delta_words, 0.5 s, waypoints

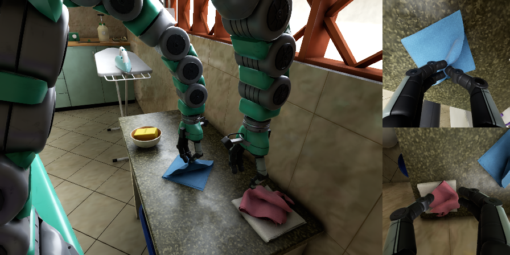R 158 373 431, 0 100 1, -40 -1 92, 46, tips 0 -32 145, 12 31 146, -12 31 147. L 13 446 592, 2 100 -2, 70 -3 -71, 0, tips 0 6 143, 12 -7 145, -12 -7 145. Camera 511, 2 48 88, 100 -4 0

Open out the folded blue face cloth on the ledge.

R left 99 down 35 away 82 tipaway 1 tipleft 1 close 16t500508500i500494500m500493500 L left 35 up 8 away 85 tipaway 1 cw 19 tipleft 1t500495498i500505498m500505498
